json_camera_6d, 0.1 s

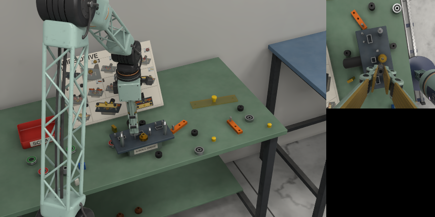R -115 68 1826, 4 79 61, 5 61 -79, 19. Base. Camera 1298, -4 -79 -61
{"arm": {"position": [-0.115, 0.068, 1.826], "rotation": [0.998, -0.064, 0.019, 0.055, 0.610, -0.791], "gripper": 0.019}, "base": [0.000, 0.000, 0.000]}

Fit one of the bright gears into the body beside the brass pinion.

{"arm": {"position": [-0.115, 0.072, 1.829], "rotation": [0.998, -0.064, 0.019, 0.055, 0.610, -0.791], "gripper": 0.000}, "base": [0.000, 0.000, 0.000]}
